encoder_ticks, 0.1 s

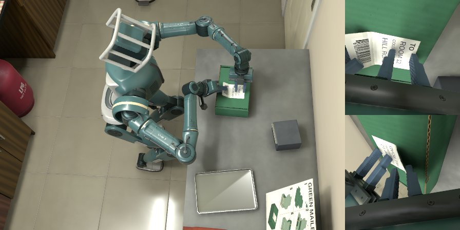R joints 82 36 -78 130 -138 78 -3, 457 -23 921, 70 37 -61, -67 4 -74, 15. L joints 91 10 -75 66 94 -92 140, 540 -16 910, -1 -26 -97, 99 -10 2, 28. Torso joints 256. Base. Camera 496 -976 2591, -15 43 -89, 99 9 -12
2975,2458,1164,3531,478,2934,2015,15,3081,2165,1190,2797,3114,1005,3642,28,256,0,0,2048

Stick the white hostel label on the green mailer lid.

2994,2505,1195,3582,527,2947,2009,18,3075,2163,1186,2788,3111,1007,3636,28,256,0,0,2048
